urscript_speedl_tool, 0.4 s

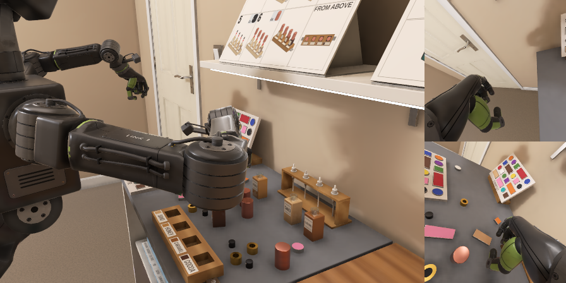R 37 388 839, 0 100 0, 31 0 95, 18, tips 17 24 106, 17 70 107, 6 43 74, -10 40 66, -22 39 59. L -304 237 1299, 0 100 0, -47 0 -88, 17, tips 17 -24 106, 17 -70 107, 6 -43 74, -10 -40 66, -21 -39 60. Base. Camera 448, -1 31 95, 100 4 0

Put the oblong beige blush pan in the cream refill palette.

speedl(in_tool([0.022, 0.043, 0.084, 0.00, 0.01, -0.08]), a=5) # right
rq_move(208) # right
set_thumb([0.000, 0.000, 0.000]) # right
set_index([0.000, 0.000, 0.000]) # right
set_middle([0.000, 0.000, 0.000]) # right
set_ring([0.000, 0.000, 0.000]) # right
set_little([0.000, 0.000, 0.000]) # right
speedl(in_tool([0.000, 0.000, 0.000, 0.00, 0.00, 0.00]), a=5) # left
rq_move(208) # left
set_thumb([0.000, 0.000, 0.000]) # left
set_index([0.000, 0.000, 0.000]) # left
set_middle([0.000, 0.000, 0.000]) # left
set_ring([0.000, 0.000, 0.000]) # left
set_little([0.000, 0.000, 0.000]) # left
set_base([0.000, 0.000, 0.000])
